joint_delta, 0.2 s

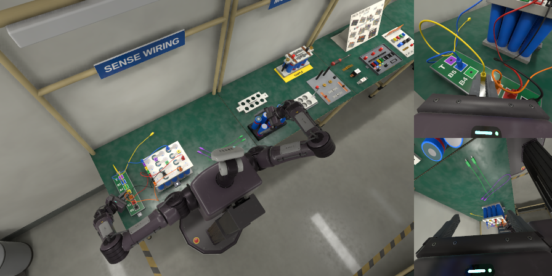R joints 32 146 -62 122 -19 68 46, 268 -418 287, 23 63 -74, -94 34 0, 110. L joints 50 100 -101 93 -4 52 -136, 353 436 43, 42 -71 -56, -86 -51 0, 11. Torso joints 673. Base. Camera -123 278 1560, 33 -27 -91, -51 -85 7

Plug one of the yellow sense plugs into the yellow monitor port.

R499499500500500499500500 L500500499500500499498515 B500500500
